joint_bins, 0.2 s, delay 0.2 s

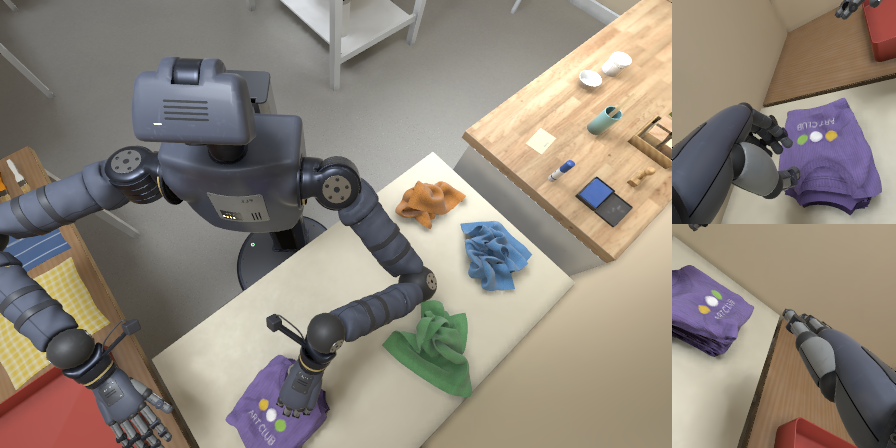R joints 94 63 -102 116 69 -32 24, 549 -171 999, 19 17 -97, 75 62 25, 29, tips 56 104 74, 27 143 97, 4 154 102, -18 145 97, -40 123 85. L joints 45 43 -35 126 48 -85 37, 510 140 1019, 9 -13 -99, -93 35 -13, 25, tips 15 -27 124, 21 -67 125, 4 -66 125, -13 -67 122, -28 -69 110. Torso joints 701. Base. Camera 444 224 1839, -38 0 -92, -3 100 2

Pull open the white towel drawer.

128 127 128 126 130 129 126 78 128 128 128 128 128 128 128 128 128 128 128 128 128 128 128 128 128 128 126 128 129 127 66 128 128 128 128 128 128 128 128 128 128 128 128 128 128 128 128 88 128 128
